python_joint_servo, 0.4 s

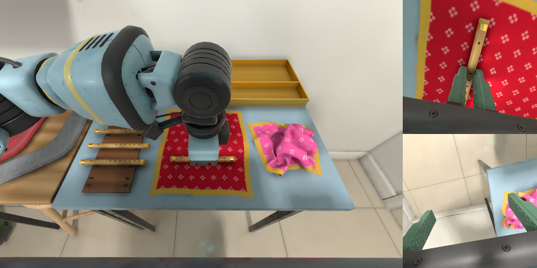R joints 132 82 -58 133 117 -115 57, 337 -364 167, 0 0 -100, 0 100 0, 110. L joints 125 14 -84 111 89 -96 7, 425 -3 21, 1 0 -100, 100 1 1, 11. Torso joints 217. Base. Head 0 54. Camera 245 0 364, 58 0 -81, 0 -100 0
right.servo_j([2.303, 1.439, -1.004, 2.329, 2.039, -2.006, 0.996])
right.gripper.move(0.110)
left.servo_j([2.185, 0.246, -1.469, 1.932, 1.547, -1.674, 0.116])
left.gripper.move(0.011)
torso.move(0.217)
base.move(0.000, 0.000, 0.000)
head.move(0.002, 0.950)

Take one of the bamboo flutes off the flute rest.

left.servo_j([2.175, 0.252, -1.473, 1.936, 1.535, -1.662, 0.114])
left.gripper.move(0.008)
